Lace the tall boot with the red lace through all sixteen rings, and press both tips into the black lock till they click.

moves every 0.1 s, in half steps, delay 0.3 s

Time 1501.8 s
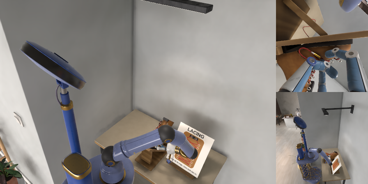C536 R539801516420528553468405501025t500527599i515509633m485509632e540723462

Rt500501501
Rt500501502
hold
hold
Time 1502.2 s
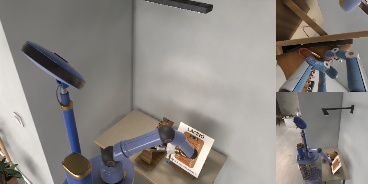C536 R539801516420528553468405501025t500527598i515509633m485509632e540723462

Rt500499499
Rt500499499
Rt500499499
Rt500500499
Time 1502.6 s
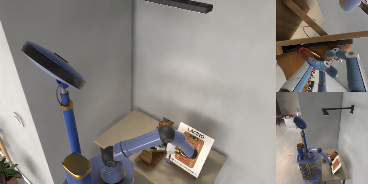C536 R539801516420528553468405501026t500528599i515509633m485509632e540723462

hold
hold
Rt500500501
hold
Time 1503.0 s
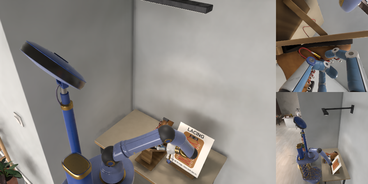C536 R539801516420528553468405501025t500527598i515509633m485509632e540723462

Rt500501502
hold
R498500499t500500498
R496500500t500499499
